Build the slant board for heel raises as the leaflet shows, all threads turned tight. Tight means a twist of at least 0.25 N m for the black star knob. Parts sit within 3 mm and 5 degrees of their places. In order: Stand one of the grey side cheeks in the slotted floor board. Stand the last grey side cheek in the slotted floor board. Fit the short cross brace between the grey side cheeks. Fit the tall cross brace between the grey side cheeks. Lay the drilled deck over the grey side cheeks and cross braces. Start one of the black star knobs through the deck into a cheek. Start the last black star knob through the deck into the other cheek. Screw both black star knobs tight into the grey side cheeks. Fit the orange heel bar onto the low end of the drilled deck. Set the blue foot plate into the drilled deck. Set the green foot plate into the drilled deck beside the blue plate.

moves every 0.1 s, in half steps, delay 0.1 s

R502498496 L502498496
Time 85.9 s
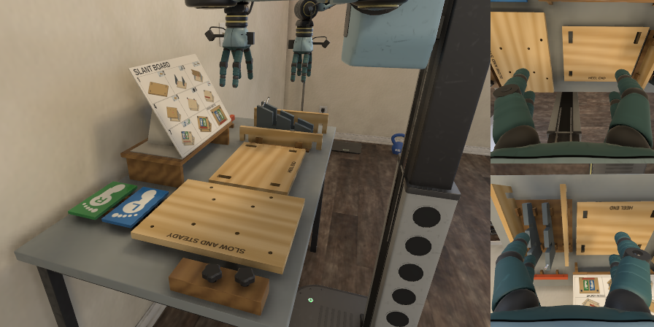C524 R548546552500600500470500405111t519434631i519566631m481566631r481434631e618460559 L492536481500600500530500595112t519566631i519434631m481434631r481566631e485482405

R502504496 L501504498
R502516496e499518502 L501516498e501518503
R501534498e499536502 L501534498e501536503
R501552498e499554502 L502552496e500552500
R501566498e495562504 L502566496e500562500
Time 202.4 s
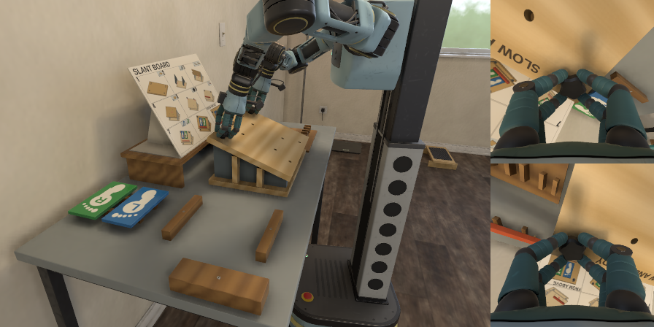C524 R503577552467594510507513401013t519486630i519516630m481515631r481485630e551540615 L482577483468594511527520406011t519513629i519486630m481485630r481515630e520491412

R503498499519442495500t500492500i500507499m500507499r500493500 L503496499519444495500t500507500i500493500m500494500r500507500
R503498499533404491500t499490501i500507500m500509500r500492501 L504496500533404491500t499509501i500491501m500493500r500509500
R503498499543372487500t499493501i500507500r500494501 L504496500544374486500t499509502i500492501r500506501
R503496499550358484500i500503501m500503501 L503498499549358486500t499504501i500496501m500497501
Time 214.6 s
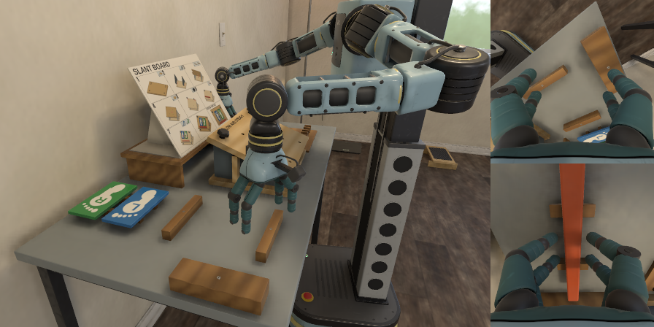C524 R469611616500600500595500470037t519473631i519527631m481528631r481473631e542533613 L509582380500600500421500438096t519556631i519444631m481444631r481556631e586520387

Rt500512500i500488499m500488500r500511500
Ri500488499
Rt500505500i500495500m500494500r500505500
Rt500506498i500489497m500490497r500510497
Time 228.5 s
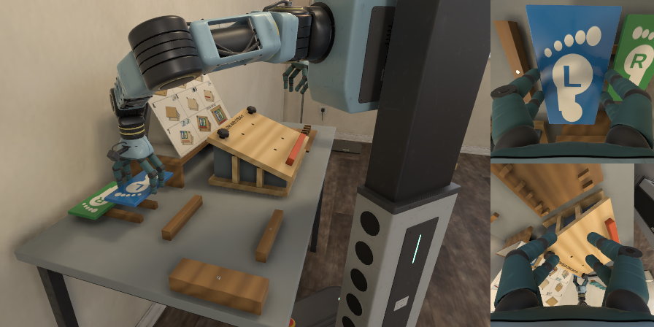C524 R544560564469591471568500427039t519472631i519528631m481528631r481472631e631515547 L432594435500600501405500530084t519550631i519450631m481450631r481550631e471510377

L642388517498544508500
L624398548498560512500e531488476
Re499492502 L586404584497576514500t500485501i500524500m500525500r500475500e479496518
L551414619498582517500t500486501i500523500m500523500r500477500e427498558
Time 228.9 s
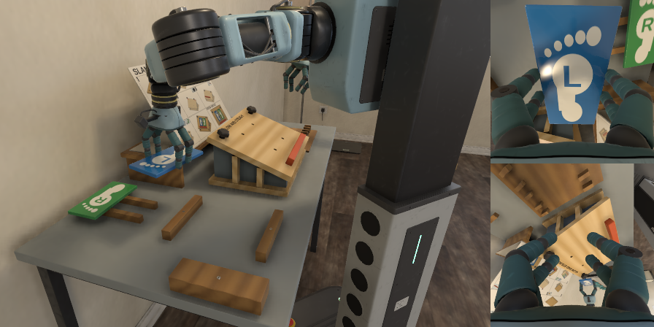C524 R545560564469591471568500427039t519472631i519528631m481528631r481472631e630515547 L451576438494600501414494551084t519550631i519450631m481450631r481550631e483507368

L538428647497578514500t500487501i500521500m500522500r500478500e390498599
L550448658497570514500
L574464660498560512500i500522500m500523500
L599478651496552511500t500486501r500477500
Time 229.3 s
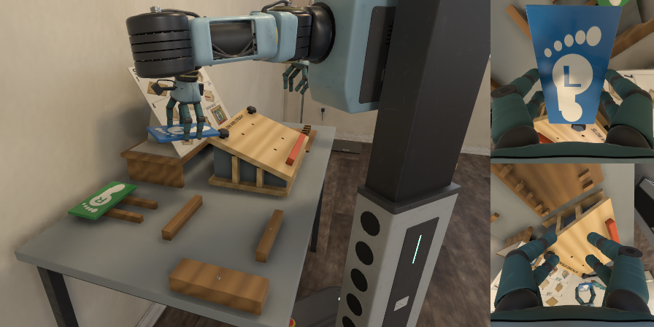C524 R544560565469591471568500427039t519472631i519528631m481528631r481472631e630514547 L458566461486599503443490582084t519551631i519450631m481450631r481550631e469507380

L621488637497546510500
L639498620496544511500
L652506605496546511500e460492704
Re497496501 L664514584493550512500e486486712
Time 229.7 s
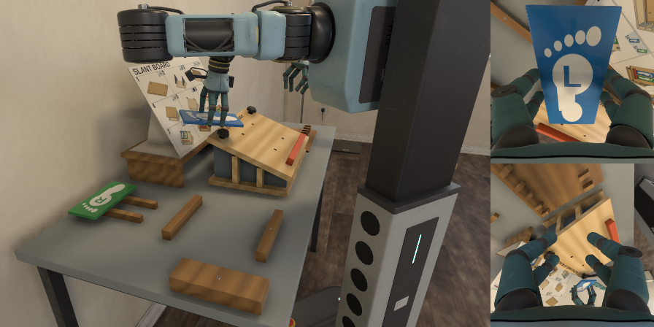C524 R545560565469591471568500427039t519472631i519528631m481528631r481472631e631514547 L476564482481598504467490594084t519550631i519450631m481450631r481550631e454505407

L673520563491558513500e514484718
L670532544489568517500i500523500m500524500r500476500
L657548525487578520500
L619566516488572518500
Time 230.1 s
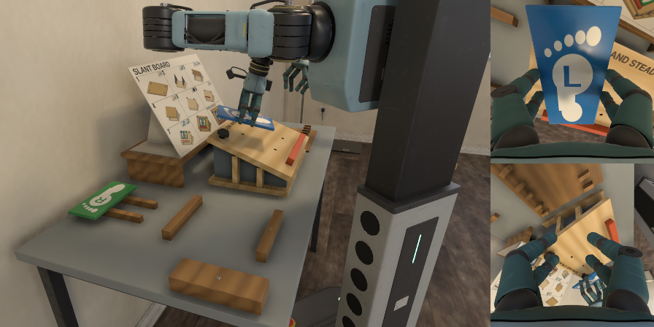C524 R545560565469591471568500427039t519472631i519528631m481528631r481472631e631513547 L502567493474596506500494600084t519550631i519450632m481450631r481550631e454503441

L568582517491554511500
L524576515496530507500t500485501
L501552510499514502500i500524500
hold
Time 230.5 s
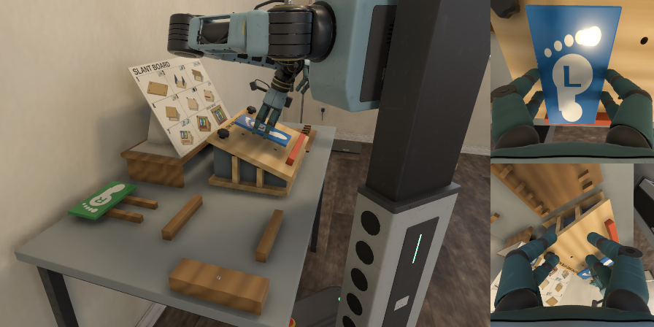C524 R545560565469591471568500427039t519472631i519528631m481528631r481472631e631513547 L513579496468594509528500596084t519550631i519450632m481450631r481550631e462508461

Lm500525500r500475500
R502498496
hold
Lt500484501i500525499m500526499r500474499
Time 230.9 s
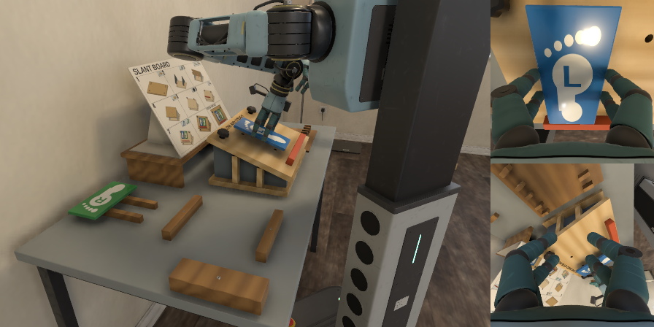C524 R545560565469591471568500427039t519472631i519528631m481528631r481472631e631513547 L513581497469594510529500596084t519550631i519450632m481450631r481550631e463509461

hold
L499500497
hold
Li500527499m500527499r500473499
Lt500483501
hold
Lm500528499r500472499
Li500528499m500529499r500471499
L499500497t500481500i500530498m500530498r500470498
L496506498
L492514498
